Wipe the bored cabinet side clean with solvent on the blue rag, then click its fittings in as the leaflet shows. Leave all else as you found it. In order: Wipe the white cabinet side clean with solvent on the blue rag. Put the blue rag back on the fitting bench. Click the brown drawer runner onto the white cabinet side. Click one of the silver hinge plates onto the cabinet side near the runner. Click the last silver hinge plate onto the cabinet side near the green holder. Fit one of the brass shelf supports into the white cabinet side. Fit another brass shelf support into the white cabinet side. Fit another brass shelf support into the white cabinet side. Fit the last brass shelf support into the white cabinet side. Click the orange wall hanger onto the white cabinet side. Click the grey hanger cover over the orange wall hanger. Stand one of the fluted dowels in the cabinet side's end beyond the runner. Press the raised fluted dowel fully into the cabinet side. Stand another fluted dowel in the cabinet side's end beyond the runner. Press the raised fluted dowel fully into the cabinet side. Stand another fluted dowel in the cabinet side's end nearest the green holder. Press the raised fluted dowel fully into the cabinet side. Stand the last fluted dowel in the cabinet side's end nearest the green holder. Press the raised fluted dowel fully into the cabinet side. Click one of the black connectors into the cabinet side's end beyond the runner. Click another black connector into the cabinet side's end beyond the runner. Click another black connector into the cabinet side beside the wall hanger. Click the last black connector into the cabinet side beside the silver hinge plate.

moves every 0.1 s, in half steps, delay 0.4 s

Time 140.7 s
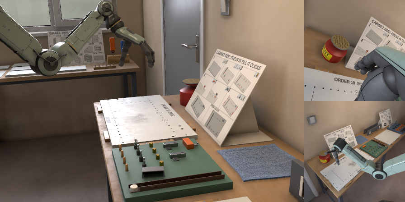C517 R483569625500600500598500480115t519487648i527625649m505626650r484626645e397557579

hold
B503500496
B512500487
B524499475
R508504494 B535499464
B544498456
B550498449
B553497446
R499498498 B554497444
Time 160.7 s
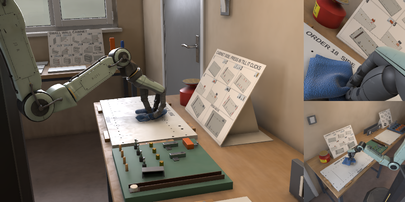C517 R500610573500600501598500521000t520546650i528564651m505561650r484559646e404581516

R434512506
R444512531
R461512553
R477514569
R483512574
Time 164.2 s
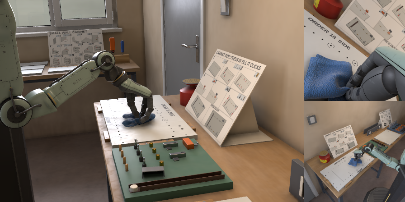C517 R486610562501600500598499521000t520546650i527564651m505561650r484559646e389583506

R483512574
R492512573
R507510570
R526510545
R547510509
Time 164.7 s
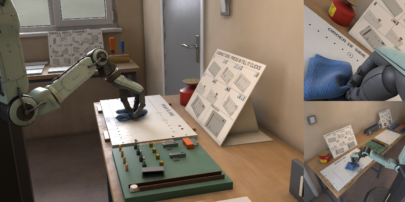C517 R479611579501600499598499521000t520546650i527564651m505561650r484559646e394583511

R547510470
R533510442
R520510426
R515510422
R513512423
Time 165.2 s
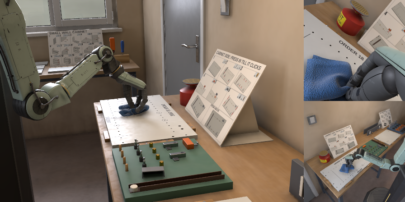C517 R483610592500600499598500521000t520546650i527564651m505561650r484559646e402581520

R514512425
R515510429
R513512438
R507512457
hold
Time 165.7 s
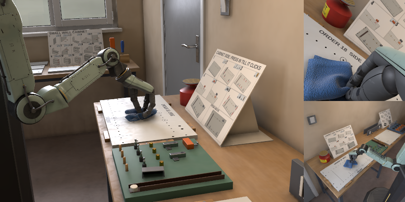C517 R490610575500600500598500522000t520546650i528564651m505561650r484559646e398582513

R500512493
hold
hold
R503498498500500500500
R510486490499502498500
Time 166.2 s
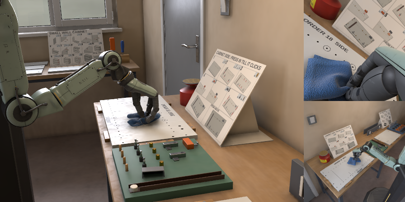C517 R493610562500600500598500521000t520546650i528564651m505561650r484559646e394583510

R519474482500504493500
R530448473501508487500
R537426463502508484500
R546424454502508484500
R551432446500508486500
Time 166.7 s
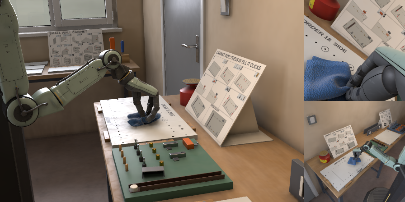C517 R494609561501600500598499521000t520546650i528564651m505561650r484559646e395583510

R551442439501508487500
R552448434501508487500
R554458427500506490500
R555466424500504493500
R555470421500506493500
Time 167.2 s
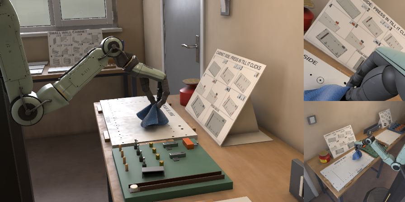C517 R505591550514599501598486513000t519546650i528564651m505561650r484559646e400582511

R555472421499506491500
R555472421499506491500
R558474422498506494500
R562482424498506497500
R566488426499508498500
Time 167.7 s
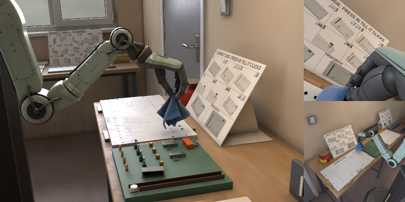C517 R521580529523597502597477508000t519546650i528564651m505561650r484559646e410581511

R571496430500508500500
R576504434499510503500
R580512436500512507500
R581520441500512507500
R581524445498512508500
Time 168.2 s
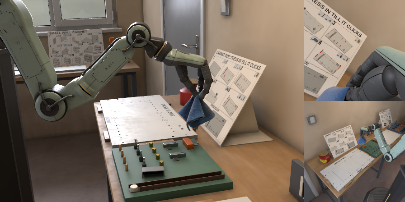C517 R539574508527596500596473503000t519546650i528564651m505561650r484559646e425577506

R581528448500512510500
R575536454501510512500
R567544460501508512500
R553556471501506512500
R540572485501504512500
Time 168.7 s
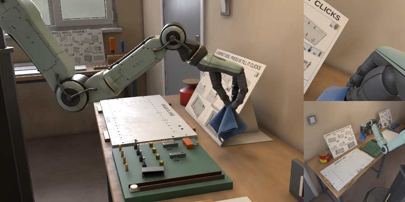C517 R561578490519598498598481493000t519546650i528564651m505561650r484559646e445567500

R528584495501504512500
R518594502502502511500
R511592505500500507500
R503576505499500503500
R499552506
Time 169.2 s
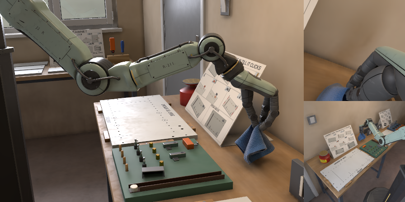C517 R578592480506600499599494486000t519546650i527564651m505561650r484559646e461554495

R499524503
hold
hold
hold
R498502504
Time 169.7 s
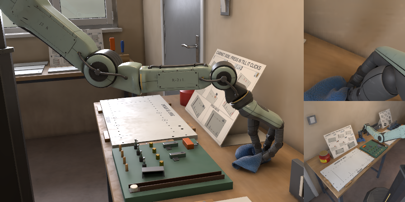C517 R580613481499600500599501486000t519546650i527564651m505561650r484559646e466549495

R497498507t504529488i499484494m501497497r499506501
R496498505t501501497i500506499m500512500r499517501
R498498504t500478499i499524499m500528501r500527500
R499496503t500473499i499525499m500524500r501530500
R500494500t501470499i499519498m500516499r501518499
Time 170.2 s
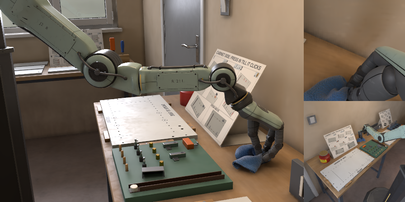C517 R580613481500600499599500486000t519546650i527564651m505561650r484559646e465550495

R500492500t500486499i500511499m500509499r500508499
R500490500t500497500i500505500
R500488500t500502501
R500488500
hold
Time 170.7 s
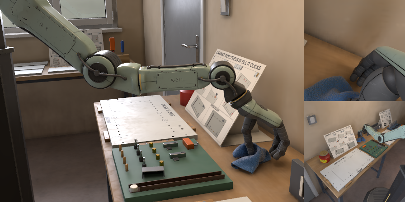C517 R580612481500600499599500486048t519521648i527588650m505588650r484592646e465550495

Rt500501500
hold
hold
R500496500
R500484500e500484500
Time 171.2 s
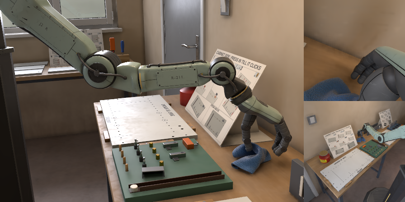C517 R580609481500600499599500486056t519518649i527594650m505594650r484593645e465550495

R500466500e499468498
R500452500e499460498
R497450499e499462498
R498458501e500462500
R500466500e500460500
R500462500e500460500
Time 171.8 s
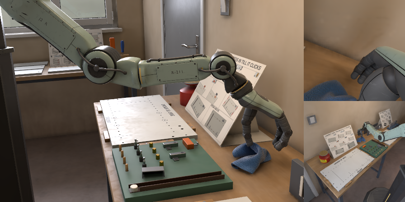C517 R580604481500600499599500486055t519519649i527593650m505594650r484593645e465547495

R500460500e500460500
R500470500e500460500
Re500474500
R500498500
hold
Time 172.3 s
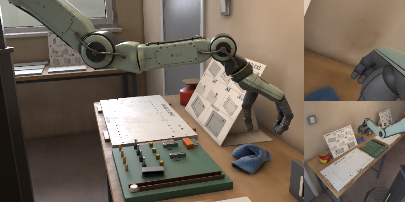C517 R580592481500600499599500486055t519519649i527593650m505594650r484593645e465536496

hold
hold
hold
Rt500497501i500504501m500501501
Rt500488502i501514502m501509502r500487495
